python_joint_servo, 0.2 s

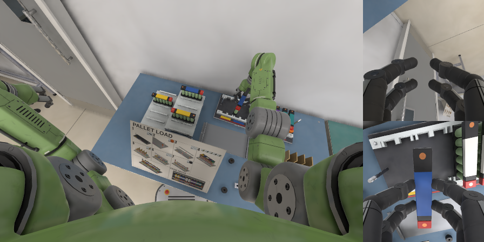R joints 15 17 64 12 141 114 -111, 585 -341 149, -2 -2 -100, -52 -85 2, 18, tips 18 -17 146, 18 17 146, -18 17 146, -18 -17 146. L joints 48 -12 73 86 112 161 14, 399 519 383, 38 32 -87, -65 76 0, 17, tips 18 16 146, 18 -17 147, -18 -17 146, -18 16 146. Torso joints 843. Base. Head 0 62. Camera 98 0 820, 47 0 -88, 0 -100 0
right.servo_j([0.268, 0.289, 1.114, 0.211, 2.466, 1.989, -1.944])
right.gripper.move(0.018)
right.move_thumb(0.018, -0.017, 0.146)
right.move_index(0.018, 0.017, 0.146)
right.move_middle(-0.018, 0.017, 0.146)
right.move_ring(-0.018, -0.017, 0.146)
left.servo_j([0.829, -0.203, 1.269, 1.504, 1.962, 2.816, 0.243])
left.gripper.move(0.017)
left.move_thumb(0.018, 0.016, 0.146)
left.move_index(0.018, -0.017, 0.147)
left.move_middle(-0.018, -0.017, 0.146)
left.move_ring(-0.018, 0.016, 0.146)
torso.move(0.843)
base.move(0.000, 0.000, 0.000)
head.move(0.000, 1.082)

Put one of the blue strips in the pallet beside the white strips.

right.servo_j([0.345, 0.393, 0.970, 0.186, 2.516, 1.875, -2.092])
right.gripper.move(0.003)
right.move_thumb(0.018, 0.002, 0.137)
right.move_index(0.018, -0.010, 0.134)
right.move_middle(-0.018, -0.009, 0.134)
right.move_ring(-0.018, 0.010, 0.133)
left.servo_j([0.831, -0.203, 1.269, 1.505, 1.962, 2.816, 0.243])
left.move_thumb(0.018, 0.016, 0.147)
head.move(0.003, 1.081)
